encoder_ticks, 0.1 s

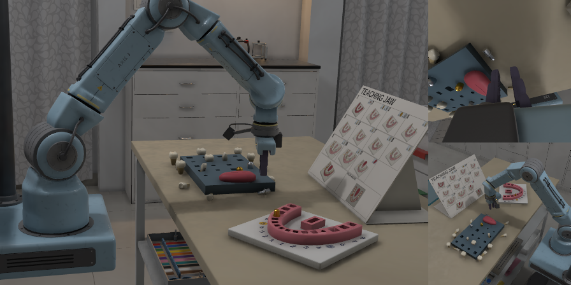R joints -14 34 -12 101 -5 53 -1, 573 51 78, 0 0 -100, -26 -96 0, 17. Torso joints 523. Base. Camera 41 -1372 494, 26 94 -23, 96 -26 3
1888,2437,1913,3196,1990,2653,2038,17,523,0,0,2048

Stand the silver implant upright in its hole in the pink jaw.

1897,2448,1954,3183,1961,2650,1944,17,523,0,0,2048
